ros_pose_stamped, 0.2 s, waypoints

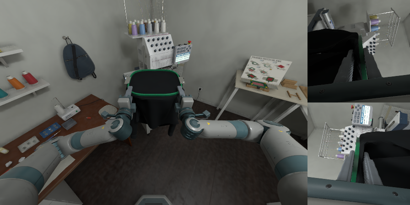R 636 -150 501, 100 1 0, 0 0 -100, 22. L 634 132 501, 100 1 0, 0 -1 100, 25. Base. Head 0 43. Camera 141 -3 868, 73 0 -69, 0 -100 0
right_pose: {position: {x: 0.6356, y: -0.1501, z: 0.5007}, orientation: {x: -0.501, y: 0.498, z: -0.497, w: 0.504}}
right_gripper: {position: 0.0221}
left_pose: {position: {x: 0.6337, y: 0.1323, z: 0.5006}, orientation: {x: 0.500, y: 0.500, z: 0.504, w: 0.496}}
left_gripper: {position: 0.0251}
base: {forward: 0.0000, left: 0.0000, turn_left: 0.000}
head: {pan: -0.001, tilt: 0.750}

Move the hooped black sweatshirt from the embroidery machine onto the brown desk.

right_pose: {position: {x: 0.6344, y: -0.1487, z: 0.5025}, orientation: {x: -0.499, y: 0.494, z: -0.500, w: 0.506}}
right_gripper: {position: 0.0002}
left_pose: {position: {x: 0.6326, y: 0.1345, z: 0.5024}, orientation: {x: 0.494, y: 0.497, z: 0.508, w: 0.501}}
left_gripper: {position: 0.0000}
base: {forward: -0.0031, left: 0.0610, turn_left: 0.025}
